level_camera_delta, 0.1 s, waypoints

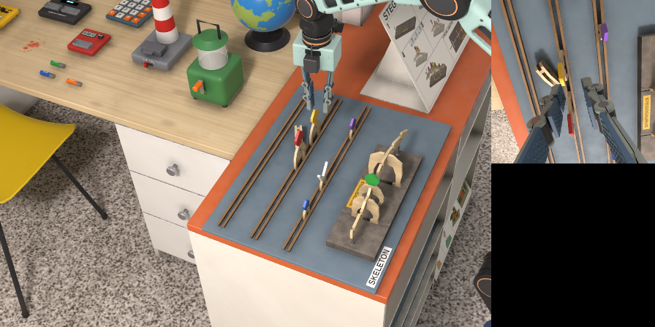R 71 1124 1235, 0 100 -1, 93 -1 -36, 26. Base. Camera 1277, -7 73 68, 100 9 0

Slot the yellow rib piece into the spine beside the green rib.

R492503517501513500500 B499500500
